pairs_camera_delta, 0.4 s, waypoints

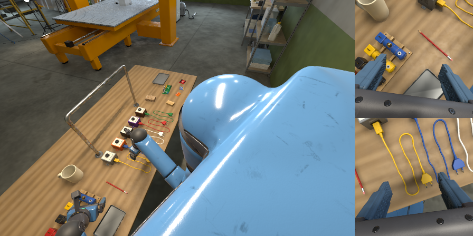R -228 200 840, -23 52 82, 51 -66 55, 83. L -391 388 646, -28 14 95, 96 -3 29, 94. Camera 928, 0 -65 -76

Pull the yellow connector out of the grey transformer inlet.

R: position x=-142 y=+21 z=+40 rotation rx=+2.7 ry=-10.8 rz=-2.3 grip=-42 | L: position x=+0 y=+0 z=+0 rotation rx=+0.0 ry=+0.1 rz=+0.0
